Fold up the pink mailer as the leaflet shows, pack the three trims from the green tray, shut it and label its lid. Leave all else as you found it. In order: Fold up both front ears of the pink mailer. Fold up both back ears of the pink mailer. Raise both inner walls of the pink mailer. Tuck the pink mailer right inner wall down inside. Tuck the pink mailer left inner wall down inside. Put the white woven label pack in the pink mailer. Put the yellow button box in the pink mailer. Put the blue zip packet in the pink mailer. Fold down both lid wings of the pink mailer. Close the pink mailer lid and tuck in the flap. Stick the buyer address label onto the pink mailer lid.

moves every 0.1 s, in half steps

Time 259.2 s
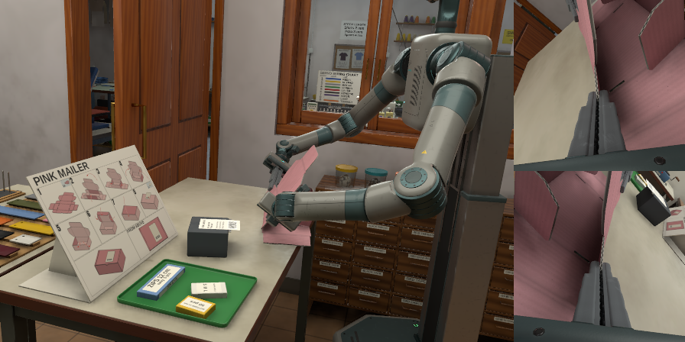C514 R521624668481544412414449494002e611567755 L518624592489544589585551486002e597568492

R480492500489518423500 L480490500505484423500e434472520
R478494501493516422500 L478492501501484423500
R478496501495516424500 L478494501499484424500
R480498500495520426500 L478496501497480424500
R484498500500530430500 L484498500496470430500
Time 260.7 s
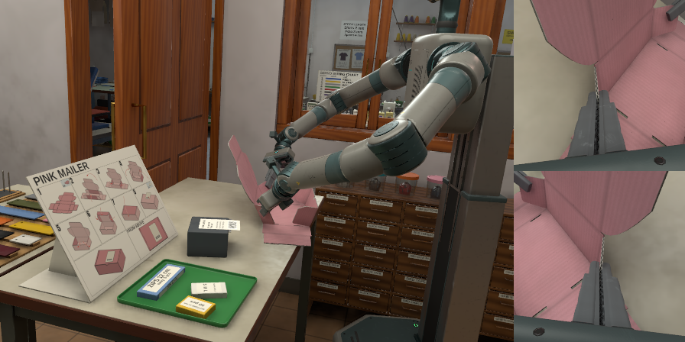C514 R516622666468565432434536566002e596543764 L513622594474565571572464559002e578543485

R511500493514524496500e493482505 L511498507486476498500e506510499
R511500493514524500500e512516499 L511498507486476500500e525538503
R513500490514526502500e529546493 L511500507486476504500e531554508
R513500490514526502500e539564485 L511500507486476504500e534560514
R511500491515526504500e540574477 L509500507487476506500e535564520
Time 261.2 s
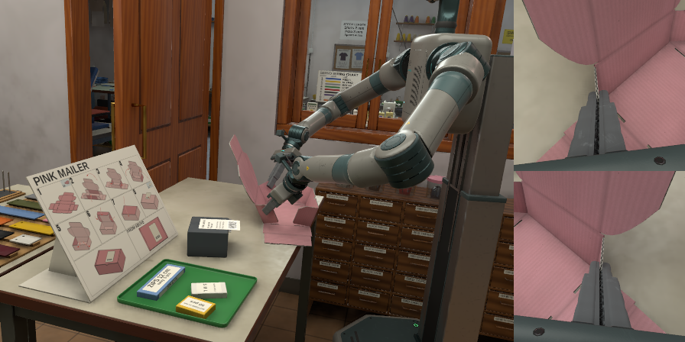C514 R518621665455571445447528580002e599546764 L515621596461570559561471574002e583549485

R509502489517530504500e536582468 L509500505487476506500e533566524
R511502487521540508500 L507500505489476509500
R512502482525552509500 L507500505491478511500
R512504479527562511500 L506502503493484513500
R508504479529568511500 L504502502497492512500
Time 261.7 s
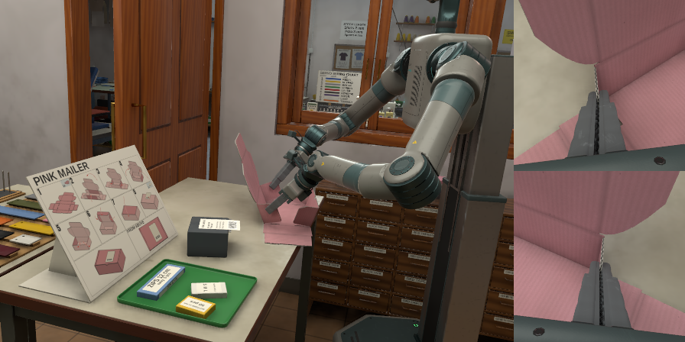C514 R520620662439574471471513595002e606566754 L517621597448571548551480584002e591562490

R505506477527572511500 L504502498499498512500
R503506477527574509500e472606332 L502502498499502510500
R501506478527574505500 L502502498501502508500
R499508478525576503500 L502502498
R498508480524576501500 L502502498498500502500
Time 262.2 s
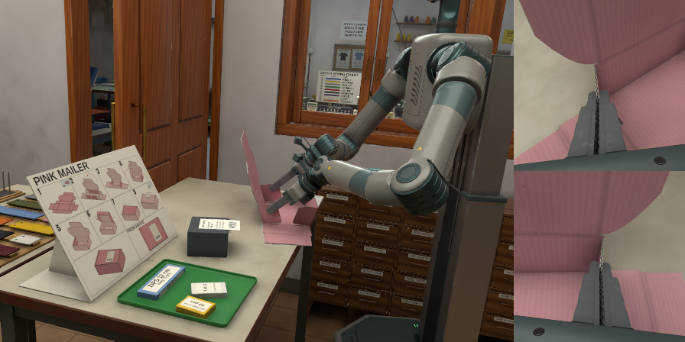C514 R521621656432570524527493596002e601587720 L517621597443566548551484584002e595565490

R496508480524576501500 L502502498498500502500
R494508483522574501500e470526316 L504502498498500502500
R494508485518568502500e510530310 L504502500496498502500
R502506496508532499500e556540379 L505502505490480501500
R511504509494488499500e595546471 L508500513484456500500
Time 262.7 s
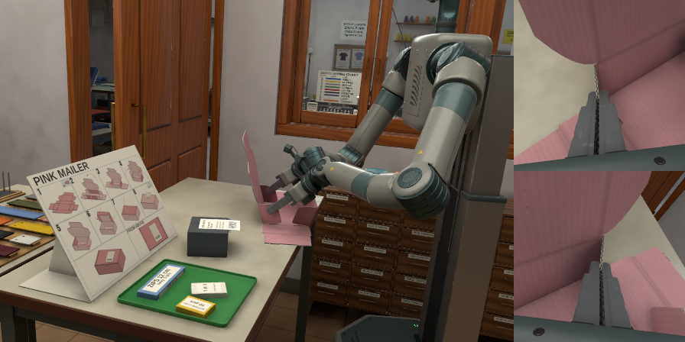C514 R518621652448563558563482576002e598594684 L517621597439566544548487587002e597567491

R519502522484454498500e608542560 L511500521480436498500
R520502530480438498500e598526613 L509500527478428499500
R516502532480432498500e577504644 L507502527478424499500
R509504529480430498500e559484664 L503502524478422499500
R507504527480430498500e547464676 L503504522478422499500
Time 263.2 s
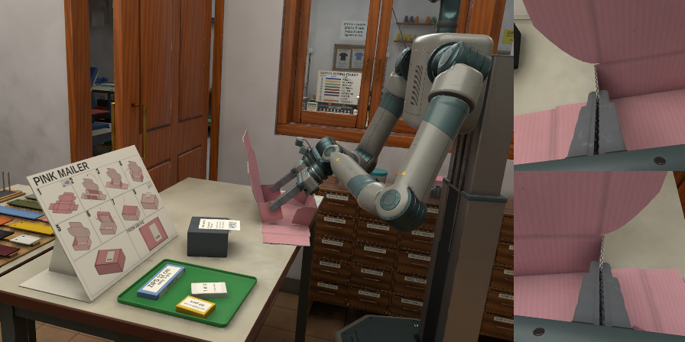C514 R521621657430568521524494597002e616598704 L518621602427569499500501600002e597588520

R505506528480430498500e537446681 L501504524478422499500
R505506530480430498500e527428682 L499504524478422499500
R503508530480432498500e517410677 L497504525478424499500e490522707
R501508528482432498500 L495504523478424499500e509512714
R499508528481434496500 L494504521479430496500e527502710
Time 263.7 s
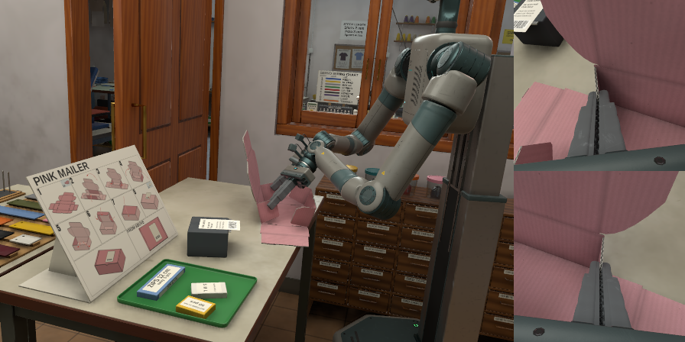C514 R521621661430567475474509596002e621584740 L517621606440563451449516584002e595596561

R499506522487454495500 L501504512491464493500e548508635
R500506516493476491500 L508502501505508489500e571524542
R499504506499494490500 L513498486517542488500e582536464
R498504502503504488500 L512498479520560486500e573534415
R498504500503506488500 L509498477522564485500e551522387
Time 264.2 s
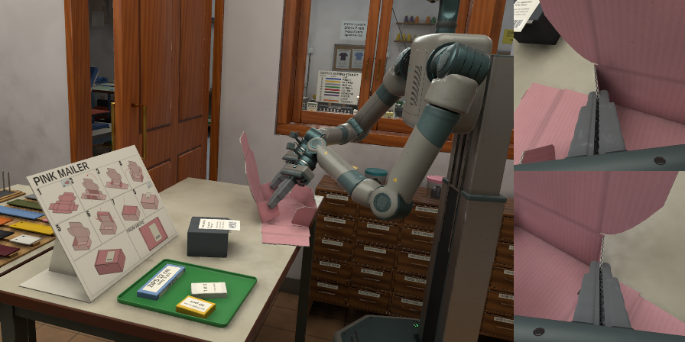C514 R520621663438568462460515591002e617572753 L517621606439568458457516589002e607600570

R498504502503506488500 L505498477523564487500e531510371
R496504502503506488500 L503500477525564487500e518500363
R496504502503506488500 L501500478525564487500e509490356
R496504502503504488500 L499502478527564487500e501478353
R496504500503504488500 L497504478527562487500e495464352
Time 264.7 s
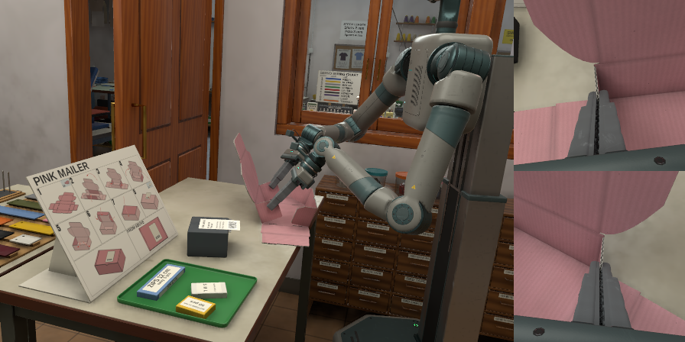C514 R520620663442573464465518592002e614571752 L517620601437577505507499600002e612600541

R496504500503504488500 L495504478529562487500e489454352
R496504500503504488514 L495506478529560489514e484446361
L496504484521544491500e486456399
hold
hold
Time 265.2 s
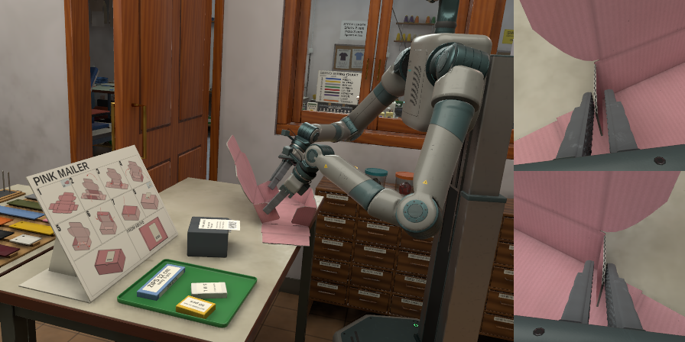C514 R519621663446577466468519593016e610571751 L515621598448578535537484592016e609591517

hold
hold
hold
hold
hold
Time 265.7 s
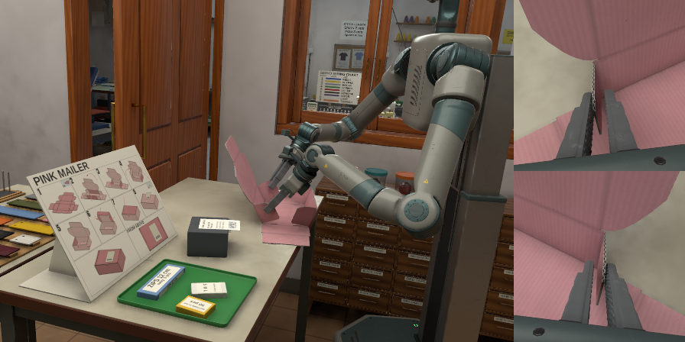C514 R519621663446577466468519593016e610571751 L516621598448578536538483591016e609591516

R519474510500502500511 L518474486502502500511
R537450522502502498520 L535450472502502498520
R549436537503506492500 L545436456501500492500
R551438544504510481506 L549440450498494482506
R549454555506520465500 L543454439492484467500
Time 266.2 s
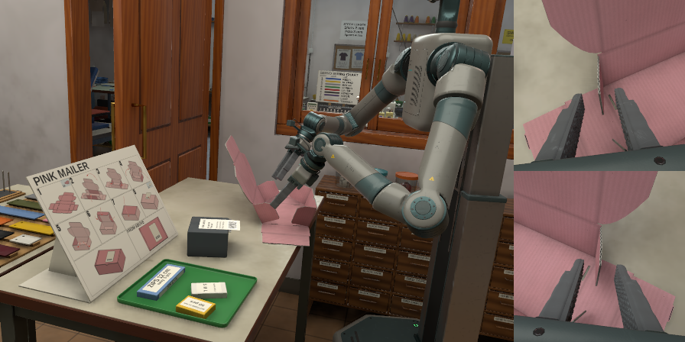C514 R526612669450581469473519594042e612566756 L523612591452581535536481592042e610588510

R544470563510526450503 L538470433486474451503
R541492572513528442500 L534490426481472444500
R539510574515526440503 L533510424481476440503e423462495
R537534576516516444500 L529534420480486446500e432446468
R535554574516504450500 L527556418480496452500e448444456
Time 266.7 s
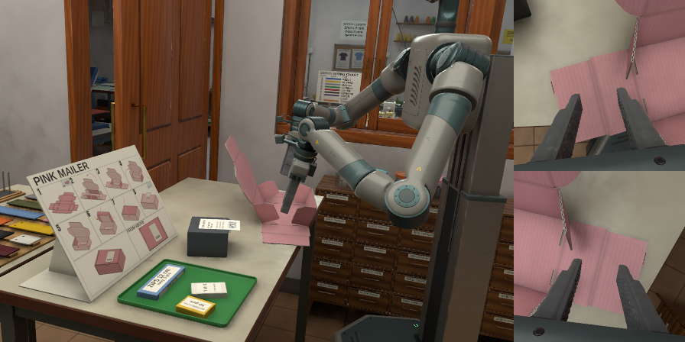C514 R534613683480596483495516599048e604559758 L529613576481596519514484598048e597581508

R531574575515492458500 L523576419481508458500
R526582571514484464500 L519582423484514464500
R518564554509486475500 L514562444489512475500
R510534531505492487503 L508534469494508487503
hold
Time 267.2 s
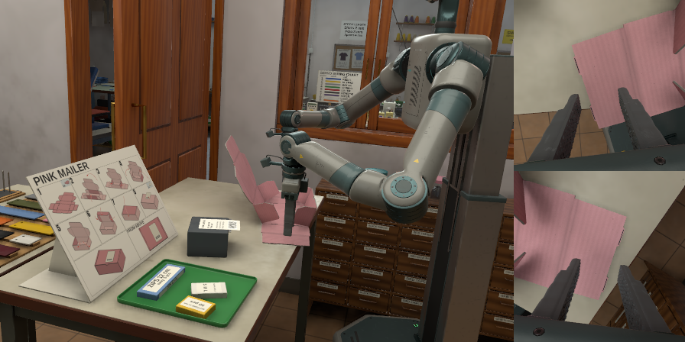C514 R538625694500599489491511599051e602558757 L531625565502599511518489598051e593575503

hold
R502500500502500500500
hold
hold
R502498500
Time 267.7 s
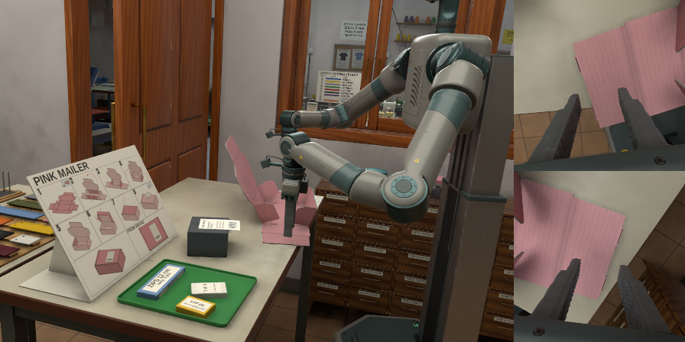C514 R538626695501599490491510599051e602558757 L532626564502599511518489598051e593575502

hold
hold
R500524500 L498524502
R498548500 L494546503498500500500
R500558500500502500500 L494556503
R500546498 L494544503
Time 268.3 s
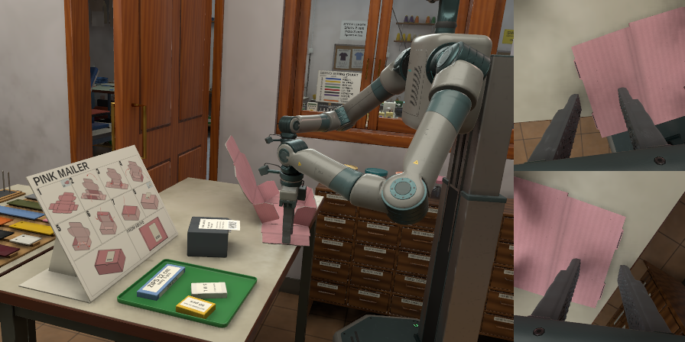C514 R537631695501599490491510599051e602560756 L531631565502599510518490598051e594577504

R501528494 L499528508
R502512486 L502512514
R502504480 L502504518
R501504476 L503502522
R501504478
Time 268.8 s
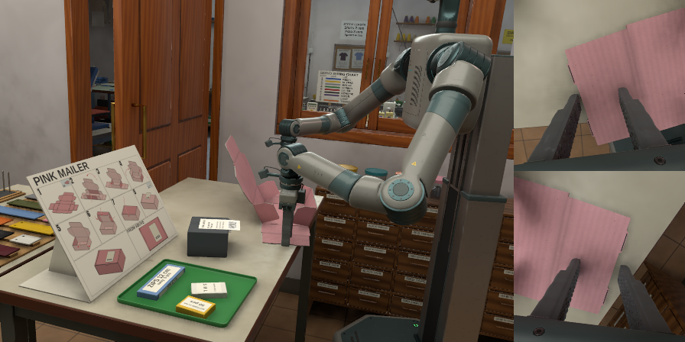C514 R537634693501600491492509599051e602562754 L531634567502600509518491598052e593578506

L501500512502502502500
R500500486495500509500 L501498508505500509500
R501496490494500519500 L500494504506500519500
R501494490493504529500 L500492504507496527500
R501492490492508533500 L500490504508492531500
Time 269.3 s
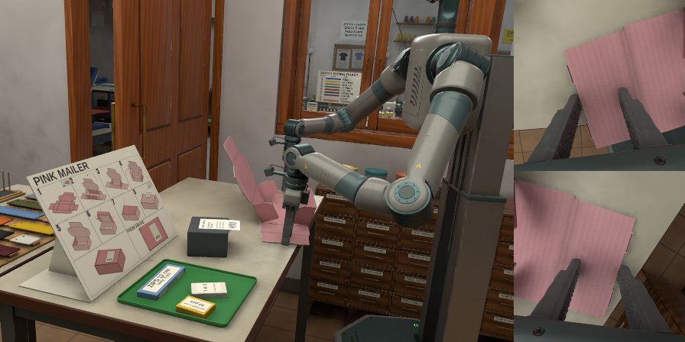C514 R537634692490599491493508599051e605563755 L530634568491599511518491598052e597579504

R499488488491518529500 L499486506509480529500
R497484488491528523500 L497484508511472523500
R495476489488524516500 L497478510514476515500
R496470486483516512500 L499472510517484508500
R498466484481506508500 L501466512519494506500
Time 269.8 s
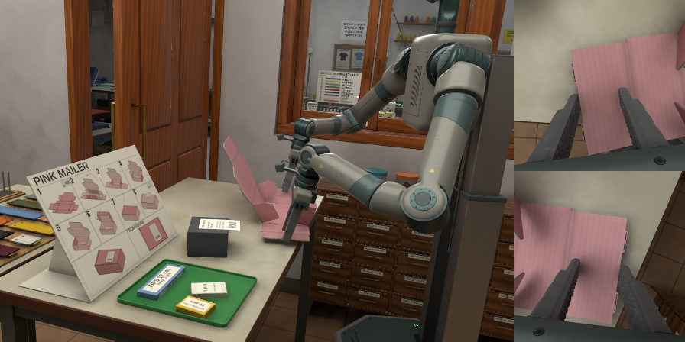C514 R536631691476596488505513599052e613564759 L530631569478596514506487599052e606581502

R502464482480502504500 L502464514521498504500
R501462478477498497500 L504464520520502496500
R503464475477496491495 L503464522521504488495
R501466474474494483500 L503466526524506481500
R501472472473492479492 L503470526525508477492
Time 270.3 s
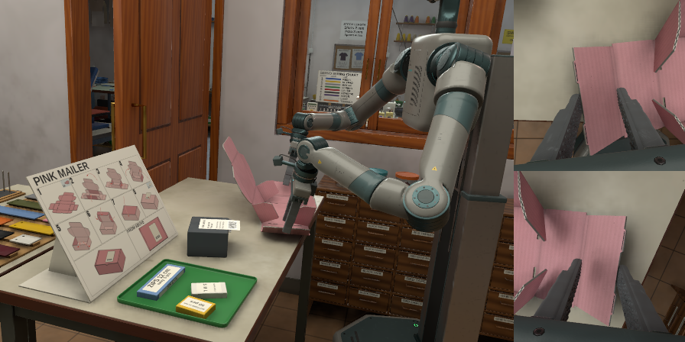C514 R536624688481595474505528596040e614560762 L530624572483595528505473596040e605579500

R499476474475492477500 L503476526523508473500
R501480474477492477484 L503480524519510474484
R501490476486492480500 L503492524511508477500
R501500478492492483500 L504502520506506483500
R502504484 L504506514501504490500
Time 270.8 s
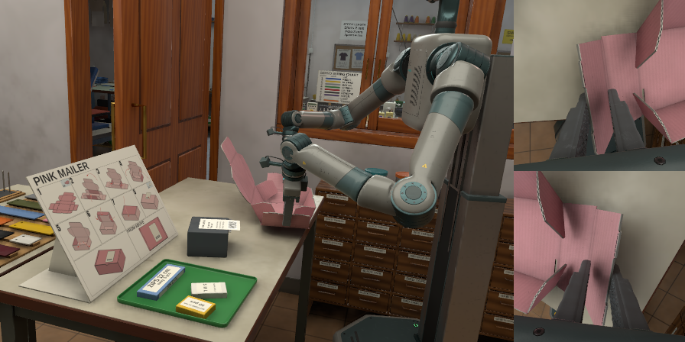C514 R536622684496593462505538593024e608560760 L530622576500593537505463593024e598578502

R501504490 L503504508
hold
hold
R502498500502500500500
R502498500502500500476 L502500500500500500476
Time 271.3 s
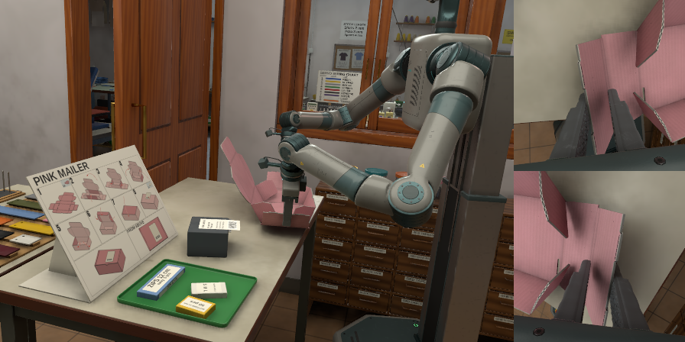C514 R536623683498593463505538593024e607560758 L530622577501593537505463593024e597578504

hold
hold
hold
L501498492
hold
hold
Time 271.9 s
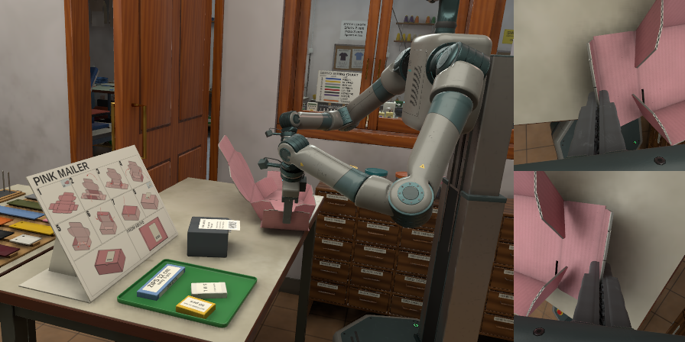C514 R536622682498592461505539592002e606561758 L530622578502592539505461592002e597579504

R502480498516500498500 L500480502484500502500
R500460486526500499500 L502460514472500501500
R499444472530500498500 L501442526468500502500e421468527
R498438462526500499500 L502438536472500501500e412452518
R498442452522500497500 L503442546478500501500e407440515
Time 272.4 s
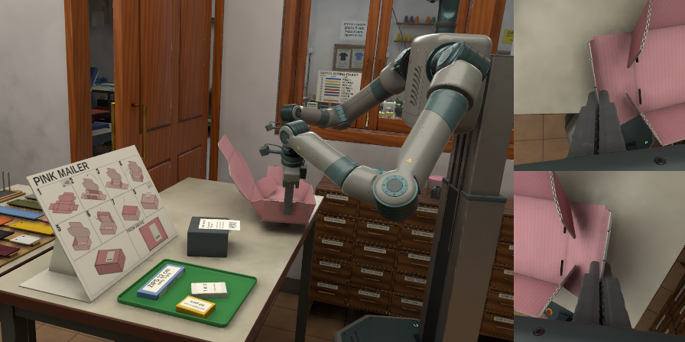C514 R536617680498596473505527596002e598559754 L530617580501597526505474597002e587575507

R499446444522500499500 L504448554480500500500e404438521
R501456439524500499500 L505456560478502501500e399436536
R500462434528500499500e403484425 L505464564474500501500e395434553
R498472432534500498500e390464420 L506472566468500502500e392432571
R498478430538500498500e381446411 L506480566464500502500e392430589
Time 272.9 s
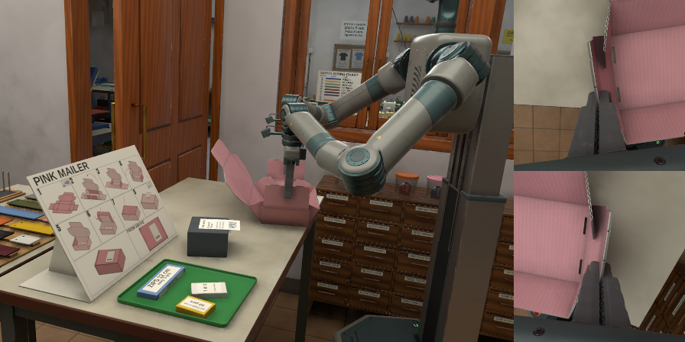C514 R535608668499600491506509599002e581557741 L531608592500600508505492600002e567562516

R498486430540500497500e380438401 L506486566460500503500e397428605
R499492438536500498500e394434406 L505492560464500502500e409430601
R501496472514500498500e442440469 L503496526486500502500e447438532
R503498510488500501500e501458542 L501498488512500501500e490448451
R505498540466500502500 L501498460534500498500e529468388
